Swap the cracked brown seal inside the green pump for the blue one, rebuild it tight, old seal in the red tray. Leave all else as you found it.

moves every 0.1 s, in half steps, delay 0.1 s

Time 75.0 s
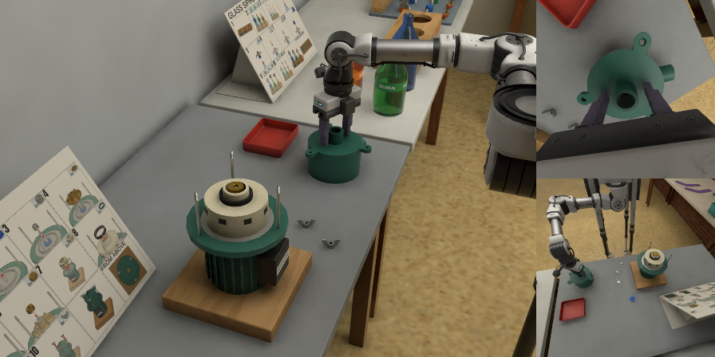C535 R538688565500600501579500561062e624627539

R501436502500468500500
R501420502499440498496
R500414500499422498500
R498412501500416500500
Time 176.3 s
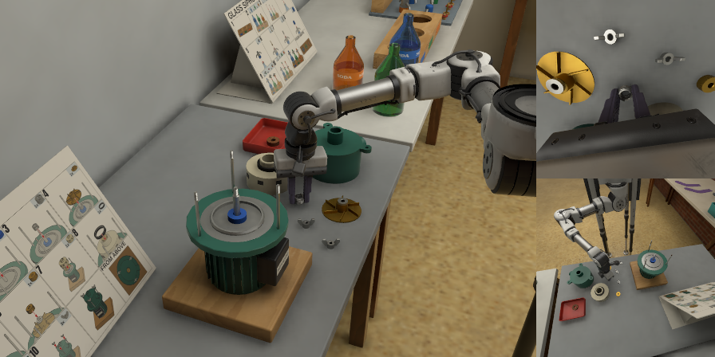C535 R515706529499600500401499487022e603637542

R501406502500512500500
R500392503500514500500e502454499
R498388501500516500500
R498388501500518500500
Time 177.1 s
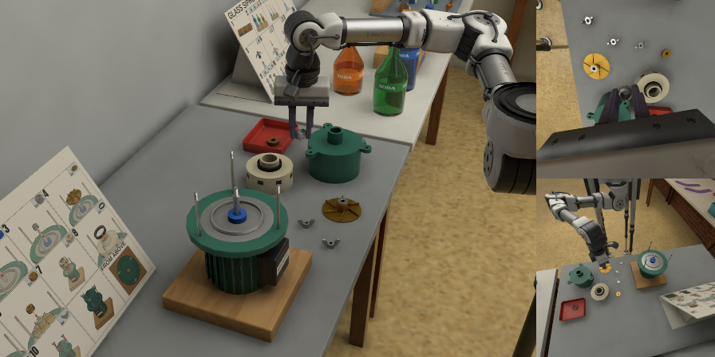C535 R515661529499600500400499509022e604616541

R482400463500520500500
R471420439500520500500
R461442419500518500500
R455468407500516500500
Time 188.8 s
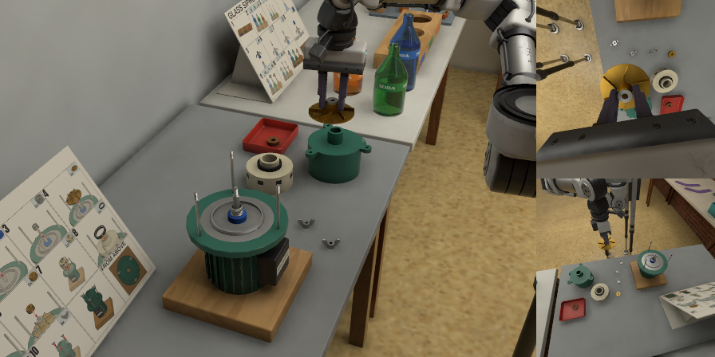C535 R527638510499600500403499526025e612597534

R423498418500510500500e393496501
R423500418500510503500e389504496
R424498419501510502500e389506489
R424500419500510500500
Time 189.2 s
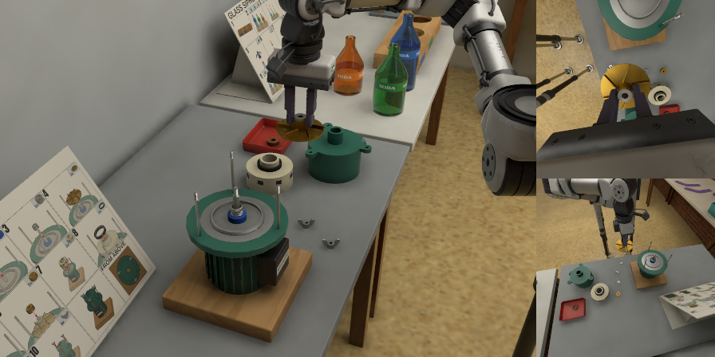C535 R510637492499600500406499534025e590594533

R423500418498512501500e393500471
R425498417500512503500e392510466
R427502420501510502500
R435514431500508500500
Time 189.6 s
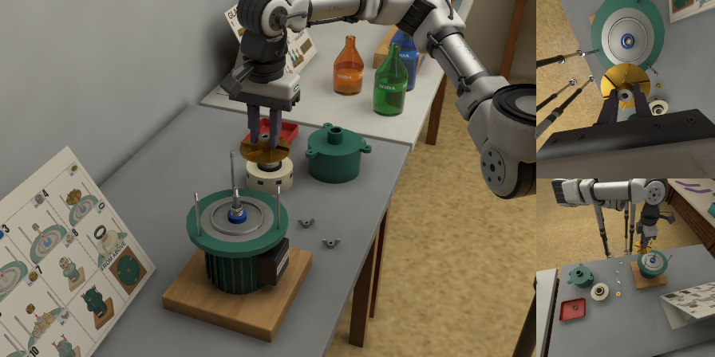C535 R494637475499600500409499542025e566595528

R446522445498506501500
R470532470498504501500
R490534490
R501522502
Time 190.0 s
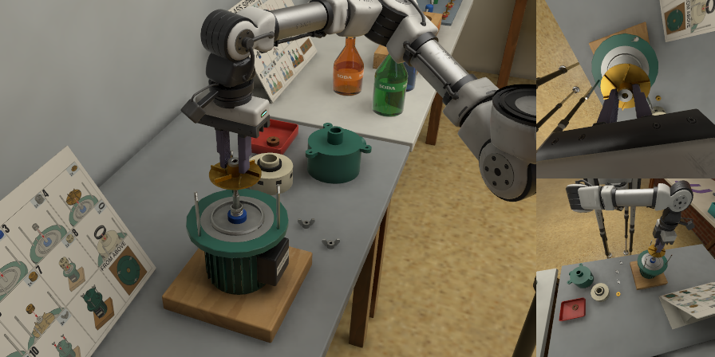C535 R483641463500600500411500546025e552596520

R501506502
hold
hold
R501510502
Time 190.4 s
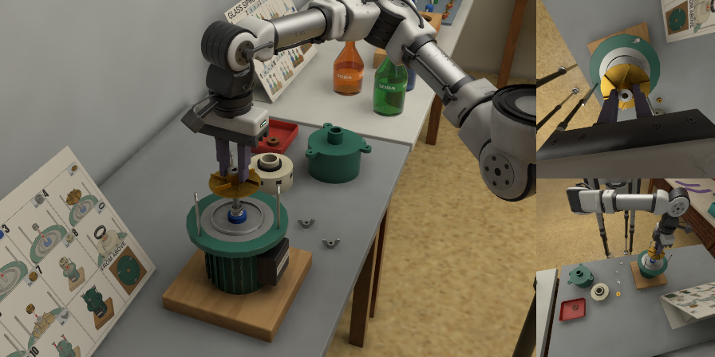C535 R483644463499600500411500546025e552597521

R501520502
R501526502
R501524502500498500500
R501516502501484502500
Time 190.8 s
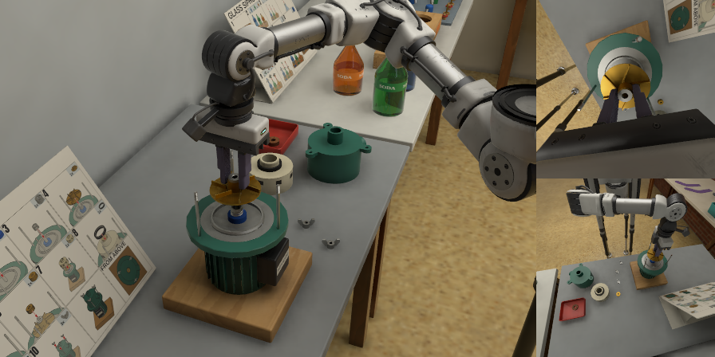C535 R483649463499600499411500546025e552599522

R500508500501468502500
R500506500500460500500
R500508500500458500500
R500510500502458499500
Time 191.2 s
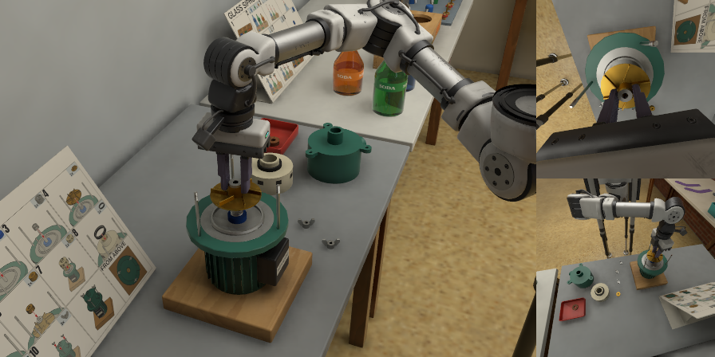C535 R483651463499600499403499524025e551602523

R500510500502460499500
R500506500500460500500
R500506500500462500500
R501504502500476500500
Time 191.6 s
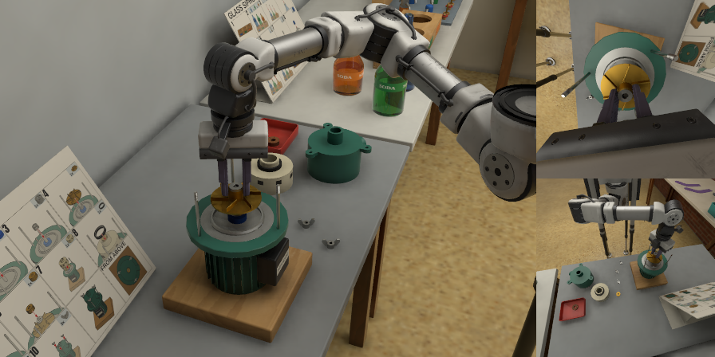C535 R483653463499600499400499494025e550606523

hold
hold
R500504500
R500512500
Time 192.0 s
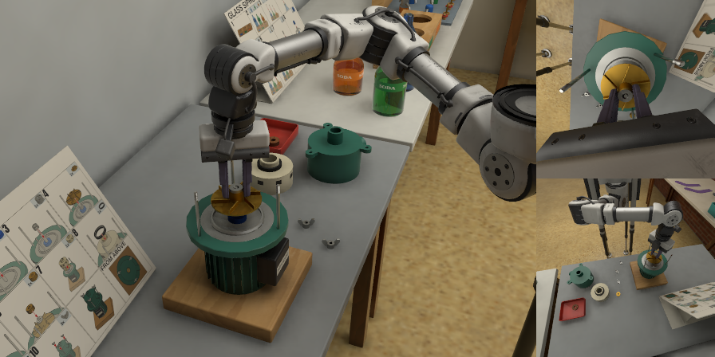C535 R483654463499600499401499487025e550607524

R500516500
R500514500
R500508500
hold
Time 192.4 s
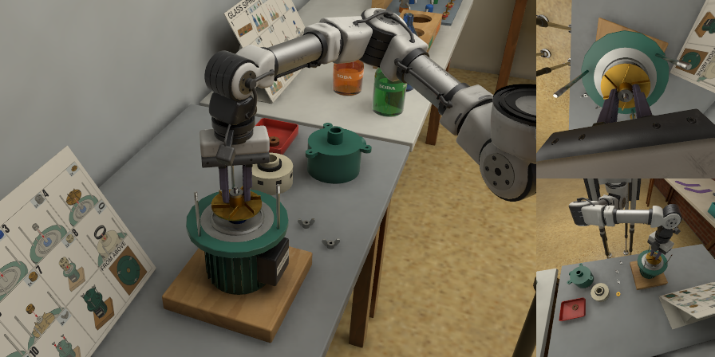C535 R483656463499600499401499488025e550608524

hold
hold
R500502500
R501502502500500500515
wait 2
R500500500
hold
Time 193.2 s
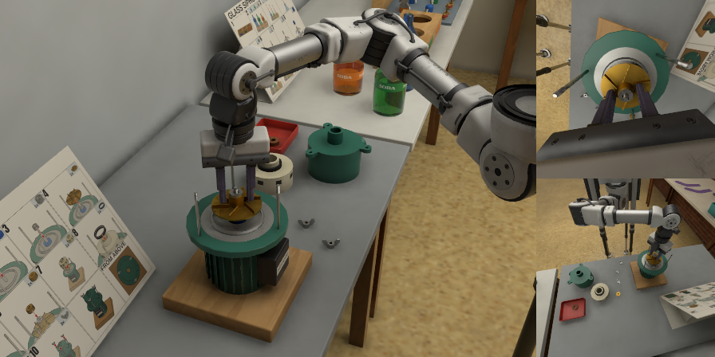C535 R483657463499600499401499488040e550608524

hold
R500500500
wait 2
R500484500
R500462500
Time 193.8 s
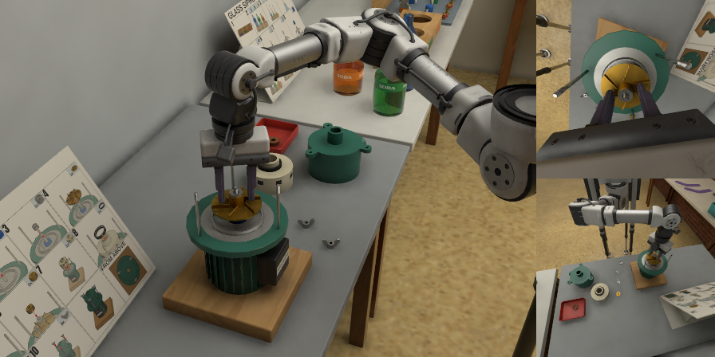C535 R483656463499600499401499488040e550608524

R500436503
R500422513500496500500
R498440547500488500500
R497472582500480500506
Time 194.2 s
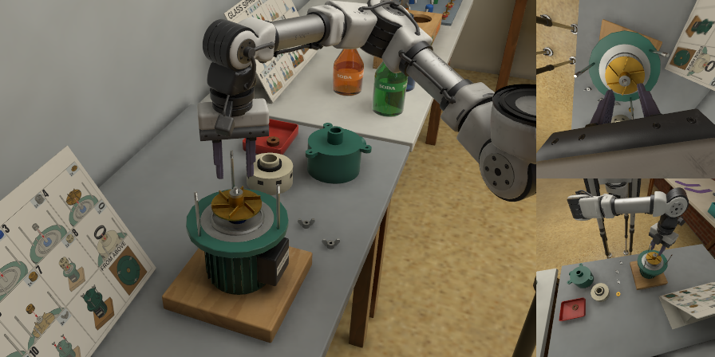C535 R483642465499600499401499485040e551603523

R495494604500478497500
R493502608502476499500
R495504606500474500500
R496504608500474500500e539496518
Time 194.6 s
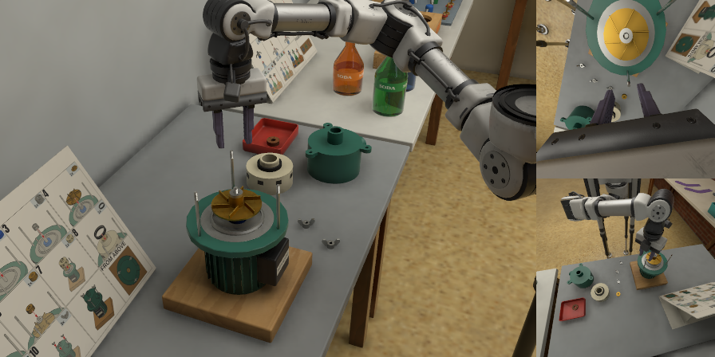C535 R482641486499600499405499468043e558605528

R496504608502476499500e537488512
R497504605502476499500
R495514604500472500500
R496528601500470500500
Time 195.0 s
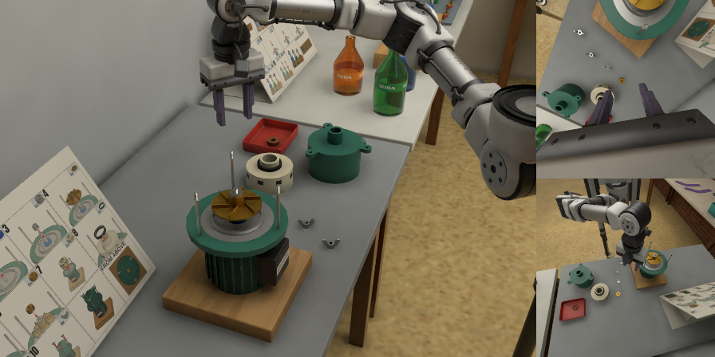C535 R481642509500600499413499451046e565606531

R496550588500468500500
R497572570503466500500
R498590547503468500500
R498600524500470500500
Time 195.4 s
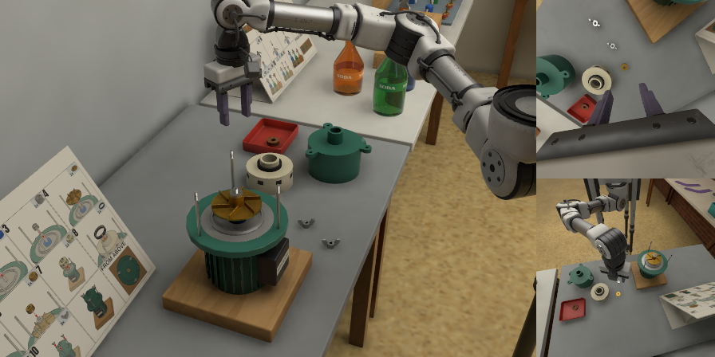C535 R480654527500600499427499432046e568613535

R499604508500472500500
R500606503501474502500
R500606500501474502500
R500606497500476500500
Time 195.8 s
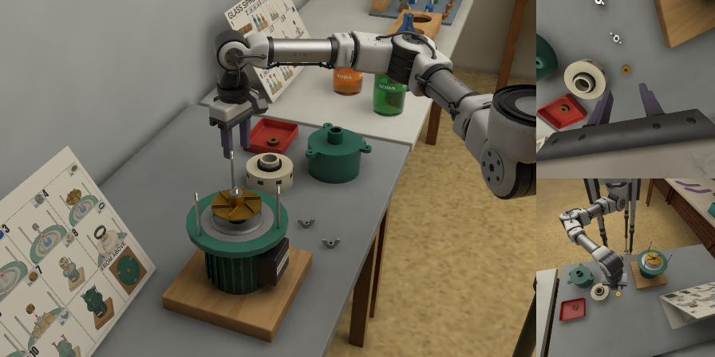C535 R480676529500600499442499418046e570625537

R500600497500478500500
R500590497500482500500
R500568500500490500500
R500544500
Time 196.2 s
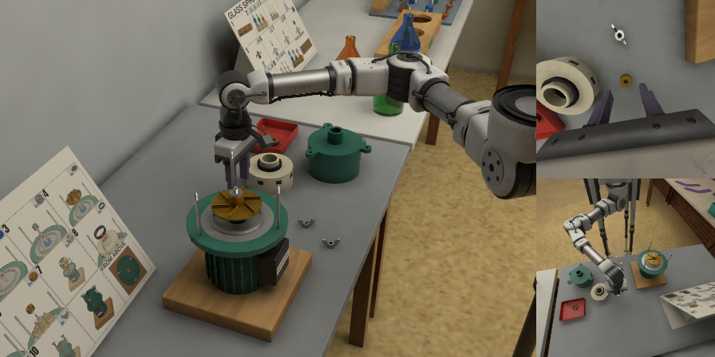C535 R480697529501600499455499411046e570635537

R500522500
hold
hold
hold
R500516500
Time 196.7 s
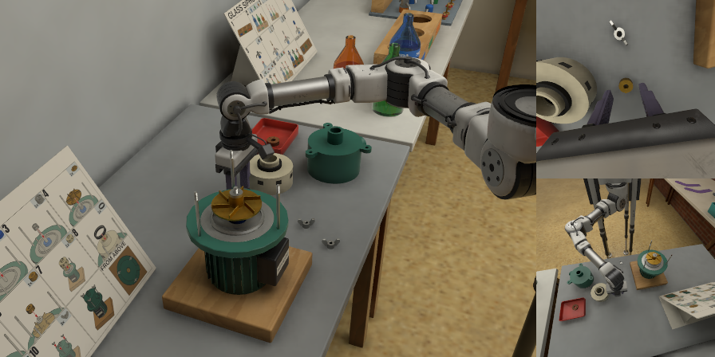C535 R480701529500600499455499411046e570638537

R500532500
R500538497
R502534499
R500520500
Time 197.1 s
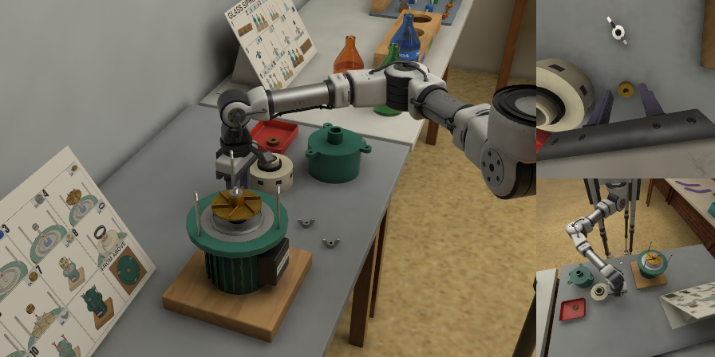C535 R480706529500600499455499411046e570641537

hold
hold
R500500500500500500460
R500500500500500500460
R500500500500500500460
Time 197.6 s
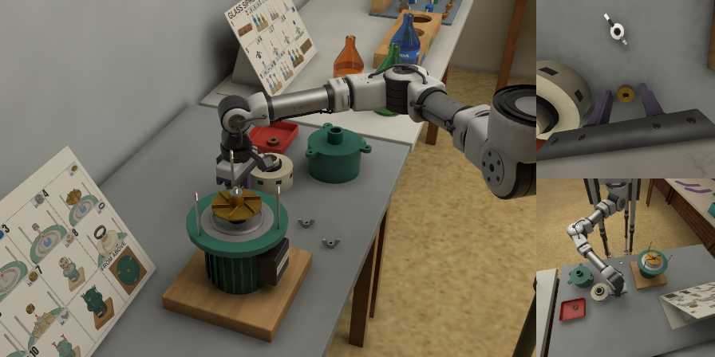C535 R480709529500600499455499411046e569642537

hold
R500500500500500500462
hold
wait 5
R500482500
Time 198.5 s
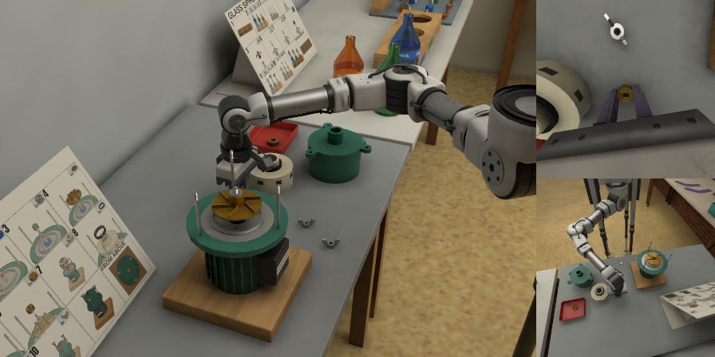C535 R480709529500600499455499411025e569642537

R500460500
R500432500500496500500
R501412502500492500500e502460503
R500398503500490500500e502456503
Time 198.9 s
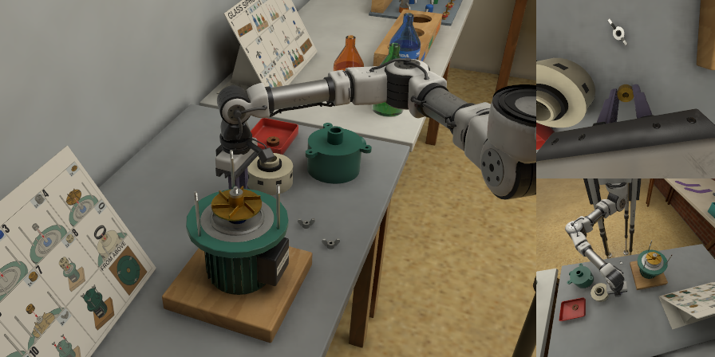C535 R480701529500600499456499410025e570638537

R500394500500488500500
R500392500500488500500
R500392500499490498500
R498392501499490498500
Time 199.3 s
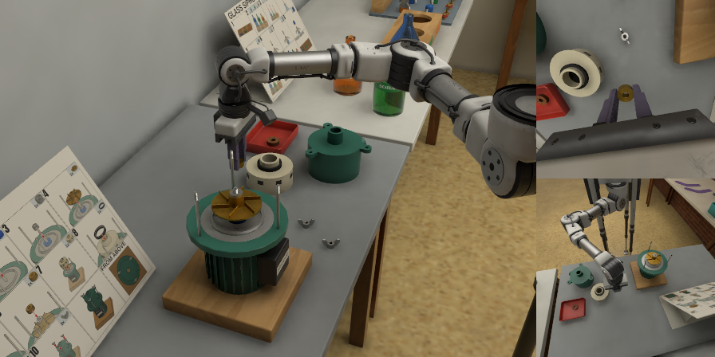C535 R480679529500600499464499407025e570627537

R499392498500488500500
R502394489500488500500
R502398473502488499500
R500412447502486499500
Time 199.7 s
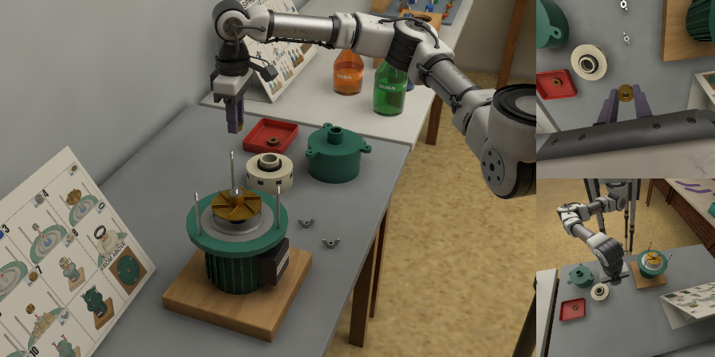C535 R480655528500600499472499404025e569616535

R501430424500486500500
R503456408500488500500
R505478396499488498500
R507492392499490498500
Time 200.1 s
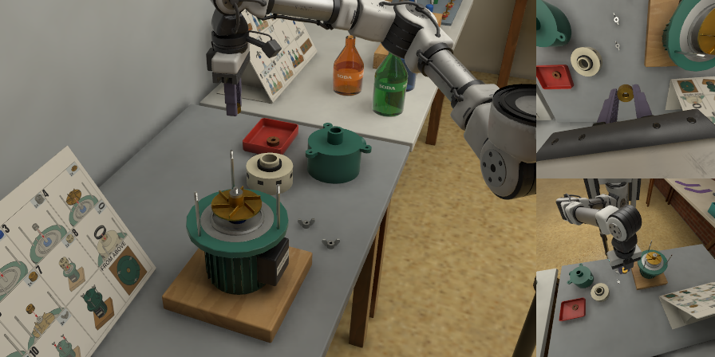C535 R481640513500600500481500402025e565607532

R505496391498490501500
R505498391498492501500
R504500392500492500500
R504500392499490498500
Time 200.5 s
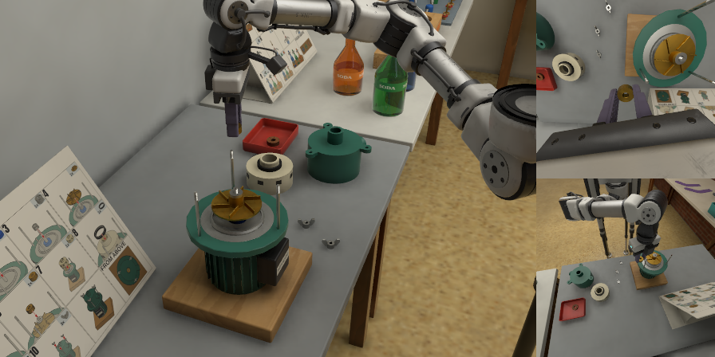C535 R482639490500600500488500401025e560606529

R505502394497490500500
R504514409498492501500
R504526429500494500500
R503536460
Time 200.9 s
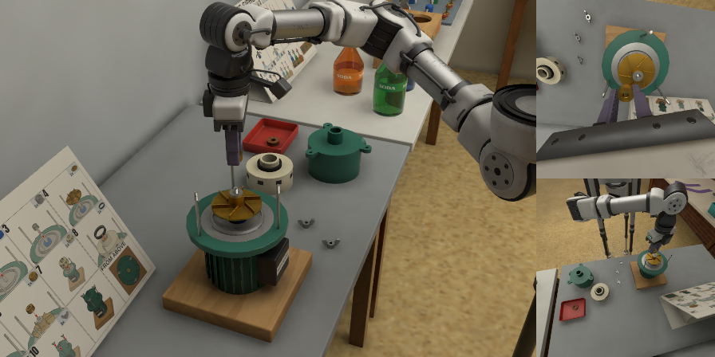C535 R483640468500600499495499400025e551604523

R500536487
R500522500
hold
hold
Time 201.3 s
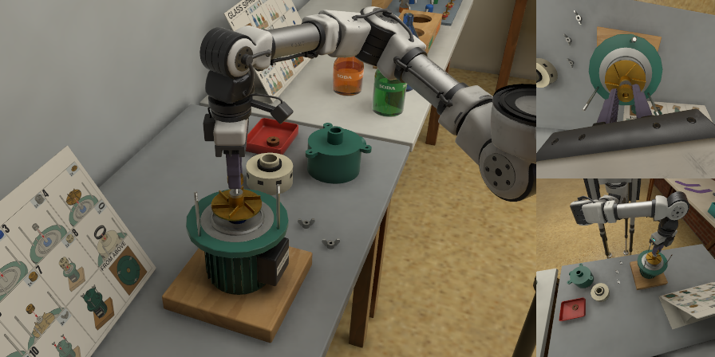C535 R483647463501600499496499400025e548607522

R500508500
R498514501500498500500
R498512501500484500500
R500506500500470500500
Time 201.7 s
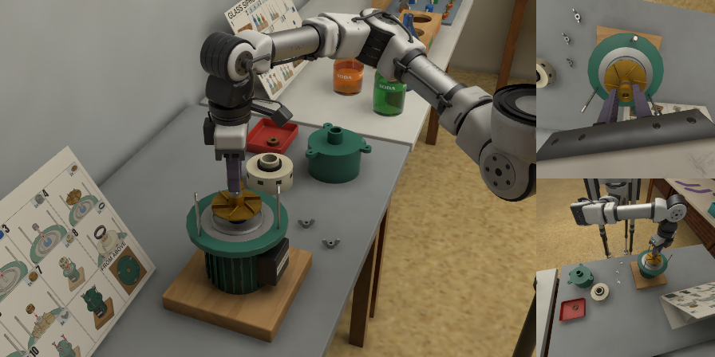C535 R483649463501600499498499400025e548608523

R502502499500464500500
R500502500500462500500
R500502500500462500500
R500504500500462500500
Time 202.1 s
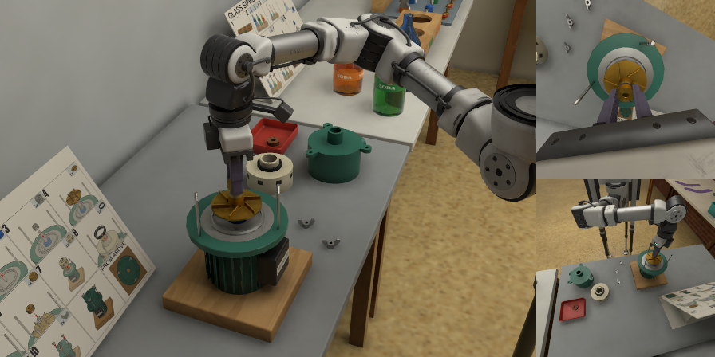C535 R483650463501600499525499403025e548610523

R502504499500462500500
R500502500500466500500
R499504498500480500500
R499506498500492500500
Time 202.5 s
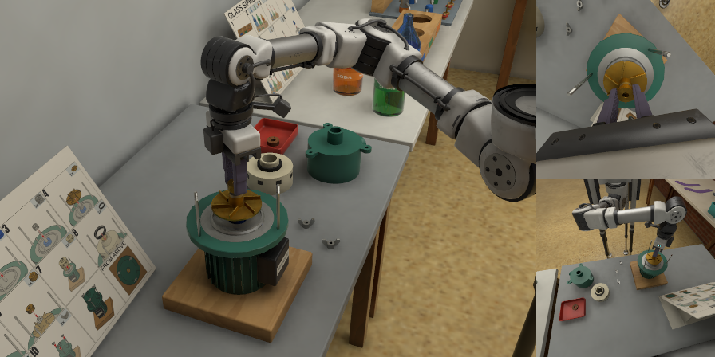C535 R483650463501600500549499413025e547613523

hold
hold
R500504500500546500500
R500504500498594501500
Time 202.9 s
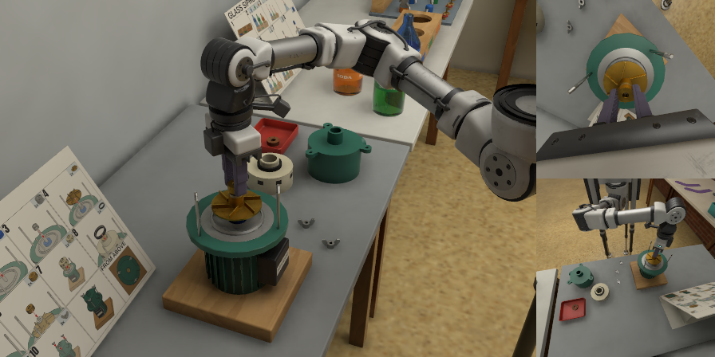C535 R483651463501600500547499412025e547613523

R499504498498612501500
R499504498500614500500
R500504500500614500500e515462496
R500504500498614501500
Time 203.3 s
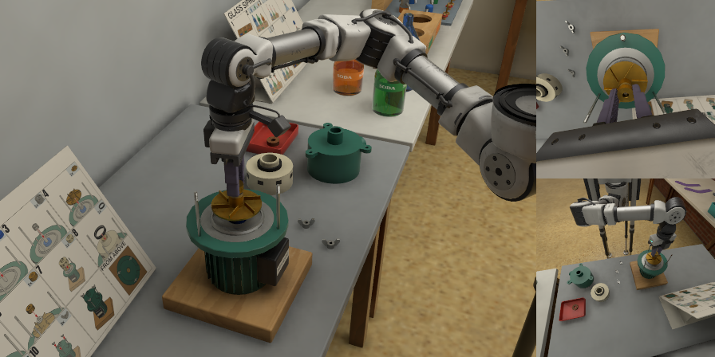C535 R483651463501600499469500405025e549608523

R500504500500614500500
R500504500500616500500
R500504500500616503500e503496500
R498504501501614502500
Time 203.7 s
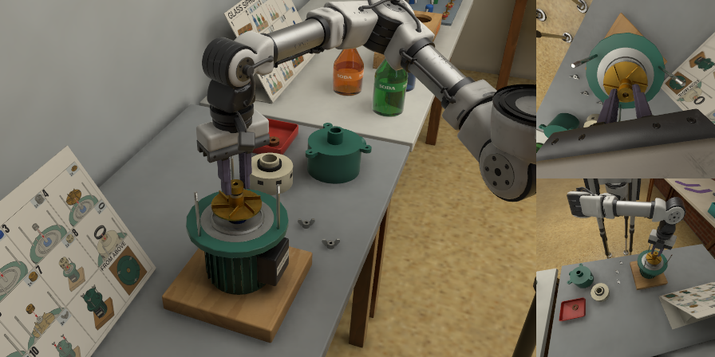C535 R483651463500600499409500459025e551600522

R498504501498614501500e500506503
R498504501500614503500
R498502501501614502500e500502500
R500502500501614502500e498504501
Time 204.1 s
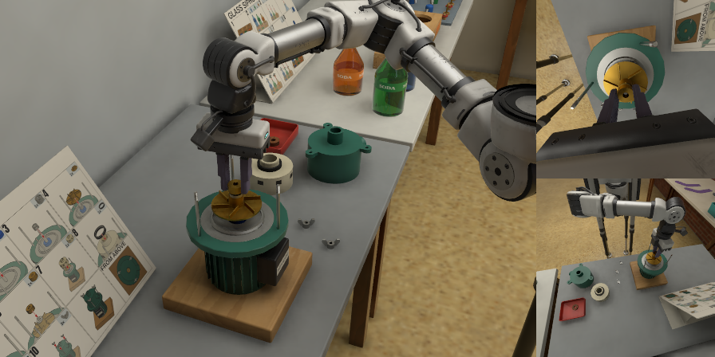C535 R483651463499600500408499540025e552600522

R500502500501614502500e502496499
R500502500501614502500e500500500
R501502502501612502500
R500502500501612502500e498502501
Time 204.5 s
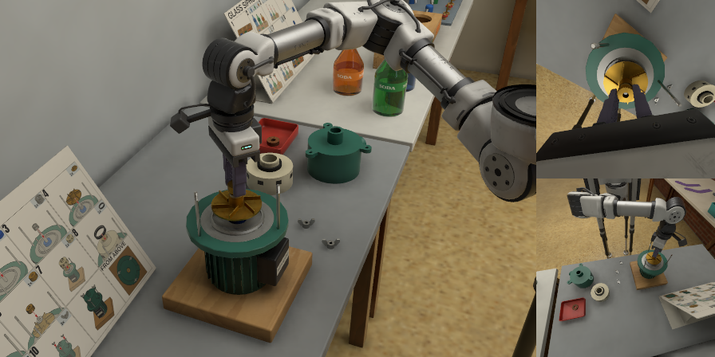C535 R483651463499600500468500595025e551600522

R500502500501614502500
R500502500500614500500e497502500
R500504500500612500500e497506500
R500502500500612500500e499500498
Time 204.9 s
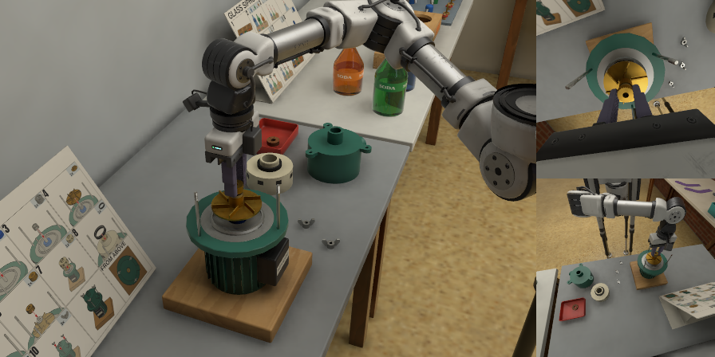C535 R483651463500600501549499587025e551600521

R500502500500612500500e497504500
R500502500500612500500
R500502500500612500500e498504501
R500502500500614500500e498504501
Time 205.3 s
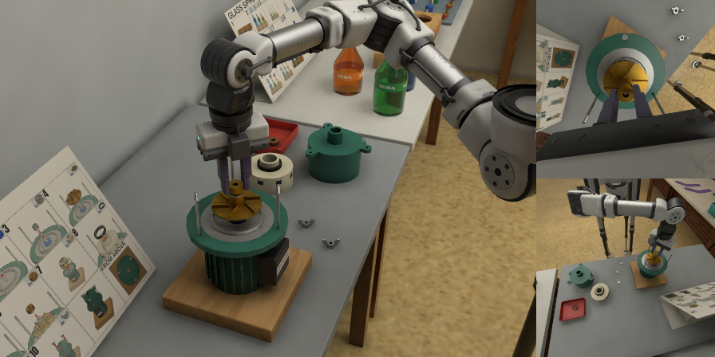C535 R483651463501600501597499523025e551599521

R500502500500614500500
R500504500500604500500
R500502500500566500500
hold
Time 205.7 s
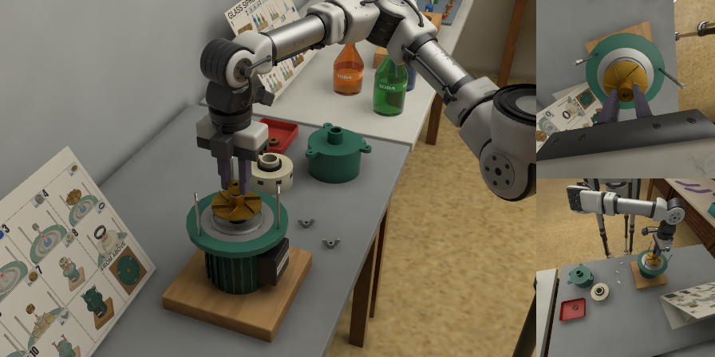C535 R483651463501600500586499449025e552596520

R500502500500504500500
hold
hold
R500504500500498500510
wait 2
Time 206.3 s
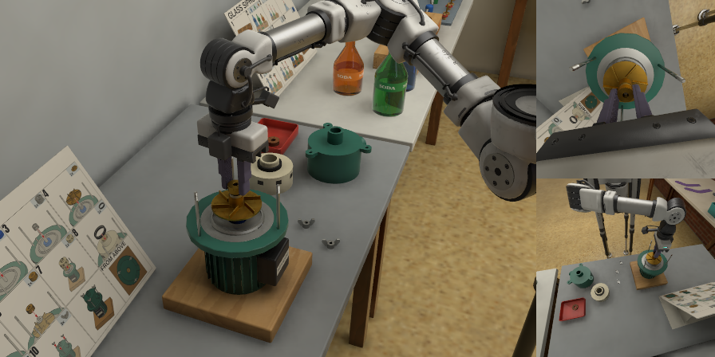C535 R483651463501600500583499445025e552595520

hold
hold
hold
R500498500500492500500
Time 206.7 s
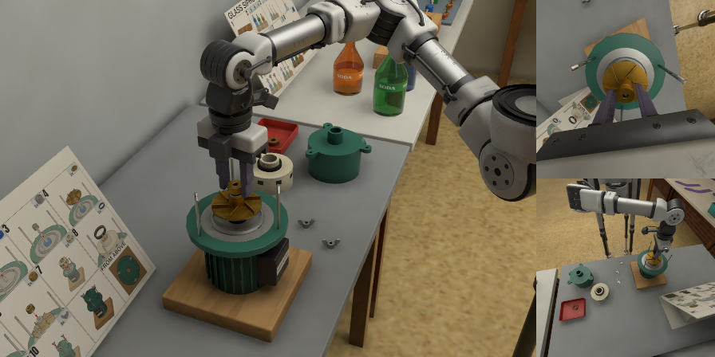C535 R483652463501600500584499445035e552595520

R500498500500454500500
R500500500500412500500
R500500500500390500500e487540510
R500500500500386500500
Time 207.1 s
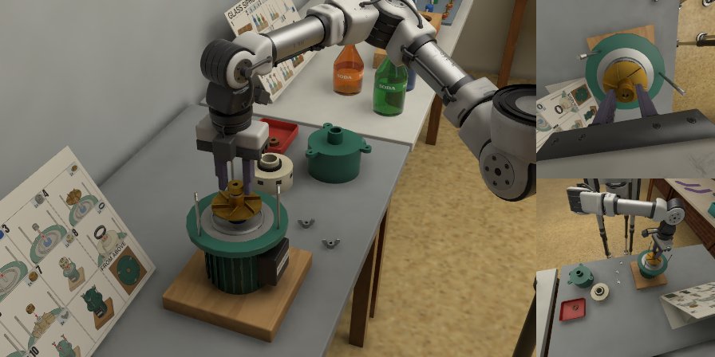C535 R483651463501600500597499475035e552598521

R499500498500384500500
R499500498500384500500
R500500500500386500500e489536506
R498500501500386500500
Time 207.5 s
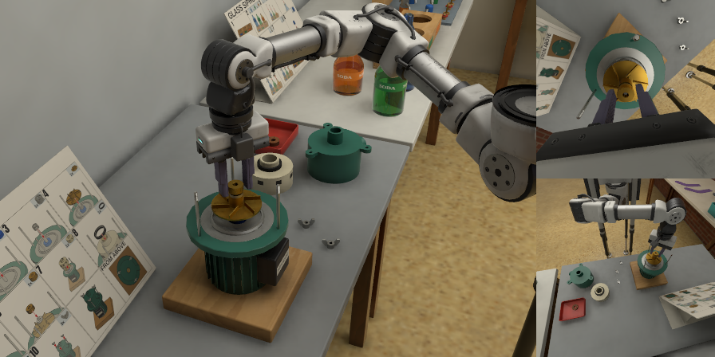C535 R483651463501600501582499557035e549606522

R498500501500386500500e498506501
R500500500500386500500
R502498499501384502500
R500500500500384500500e503496500
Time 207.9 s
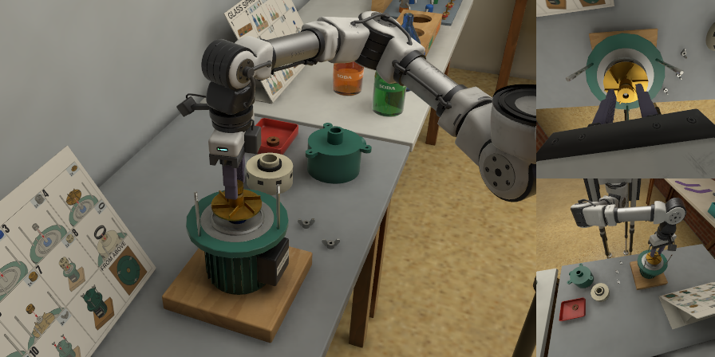C535 R483651463500600501513499599035e548610523

R498502501502386499500
R500500500500386500500e498506501
R502500499500386500500e503496500
R500500500500386500500
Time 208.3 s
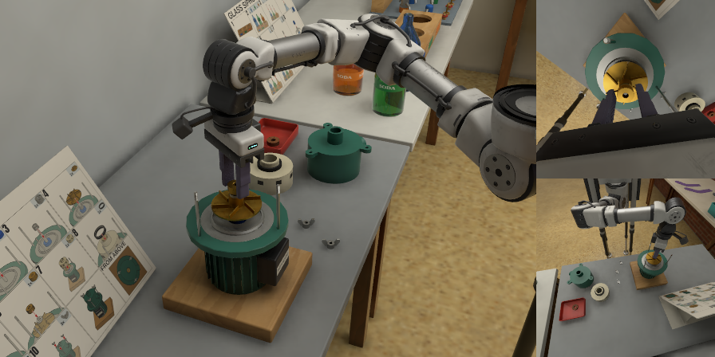C535 R483651463499600500434499575035e548611523

R500498500500384500500e498508501
R500500500500384500500e502494499
R500500500502386499500
R500500500502386499500e499496498
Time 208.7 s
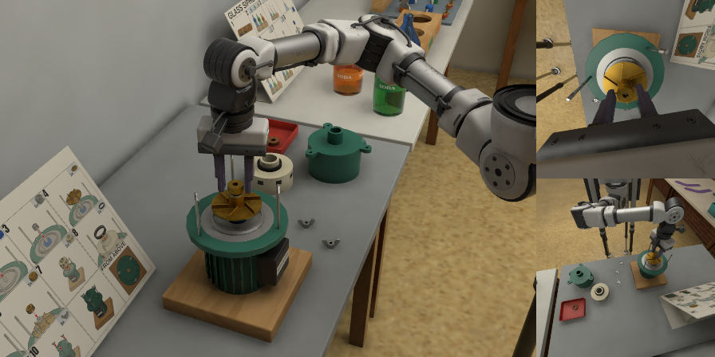C535 R483651463499600499400499500035e549610524

R500500500499386498500e503492500
R500500500499386498500
R500500500500384500500e499500498
R500500500500384500500e499498498
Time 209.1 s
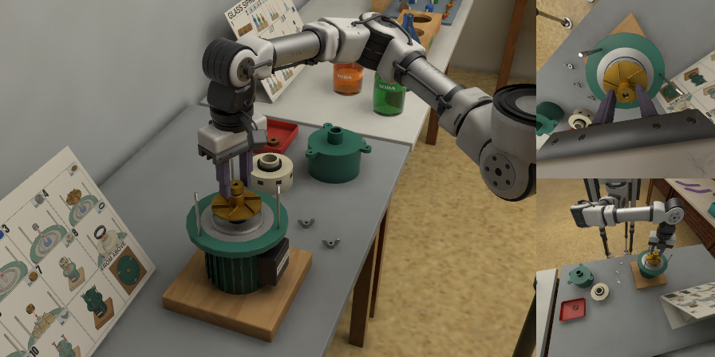C535 R483651463500600499434499425035e548610523

R501498502500386500500
R500498500500386500500e499498498
R500502500502386499500e502492499
R500500500502392499465
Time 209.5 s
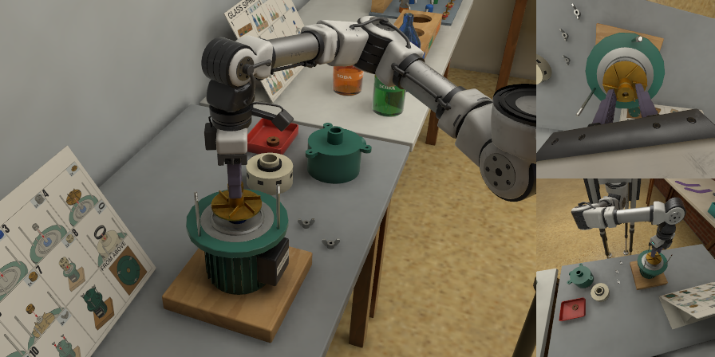C535 R483651463501600499512499401035e548611523

R500500500500432500500
R500500500500474500500
hold
hold
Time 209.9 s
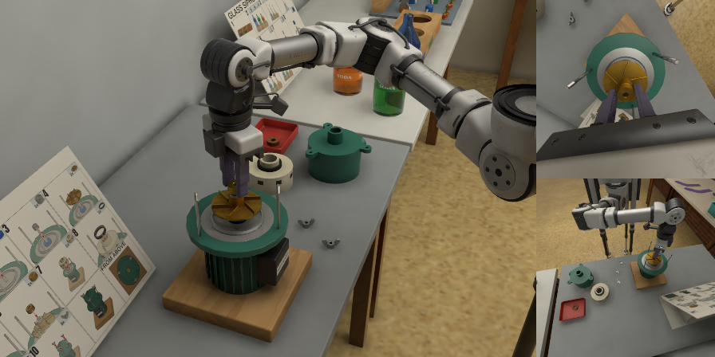C535 R483651463501600500560499420026e547612523

hold
R500500500500508500500
R500500500500544500500
R500500500500584500500
